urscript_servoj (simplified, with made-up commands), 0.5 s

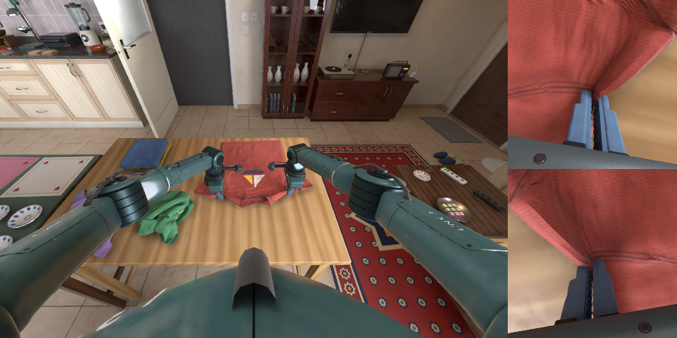R joints 64 4 -85 24 77 -66 -72, 596 -148 814, 2 1 -100, 100 5 2, 4. L joints 61 9 -80 37 68 -70 -58, 576 136 814, 1 -1 -100, -100 -5 -1, 5. Torso joints 501. Base. Head 0 45. Camera 109 0 1432, 71 0 -71, 0 -100 0
right: servoj([1.1152, 0.0775, -1.4917, 0.4235, 1.3403, -1.1546, -1.2506])
right: rq_move(245)
left: servoj([1.0647, 0.1602, -1.3996, 0.6512, 1.1945, -1.2182, -1.0059])
left: rq_move(243)
set_torso([0.501])
set_base([0.000, 0.000, 0.0000])
set_head([-0.0003, 0.7866])

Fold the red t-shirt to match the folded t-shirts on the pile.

right: servoj([1.1865, 0.2835, -1.4892, 0.8579, 1.3034, -1.3110, -1.0300])
right: rq_move(241)
left: servoj([1.1227, 0.2881, -1.3750, 0.9396, 1.1883, -1.3632, -0.8705])
left: rq_move(255)
